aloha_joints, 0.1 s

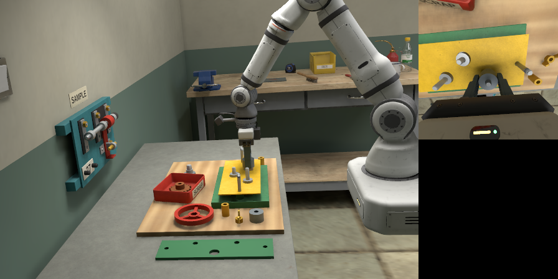R joints 19 26 121 0 33 -20, 478 -143 87, 0 0 -100, 2 -100 0, 40. Torso joints 509. Base. Camera 389 1242 589, 15 -95 -29, -99 -13 -8
[0.328, 0.457, 2.114, -0.008, 0.573, -0.344, 0.36, 0.509, 0.000, 0.000, 0.000]

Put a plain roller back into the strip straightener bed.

[0.328, 0.462, 2.115, -0.008, 0.566, -0.344, 0.01, 0.509, 0.000, 0.000, 0.000]
